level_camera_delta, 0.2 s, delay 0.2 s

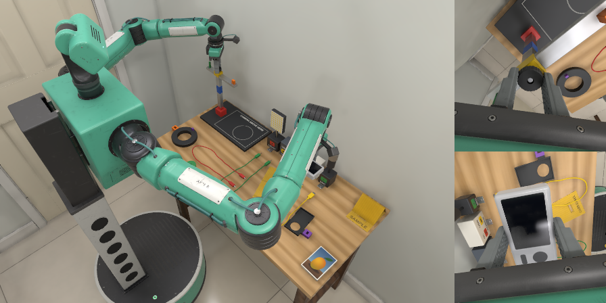R 230 852 727, 0 100 0, -75 0 -66, 57. L -81 866 1345, 0 100 1, -19 1 -98, 31. Base. Camera 1158, -3 73 68, 100 4 0

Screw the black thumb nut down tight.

R500499500500500500490 L500500500499610501471 B500500500
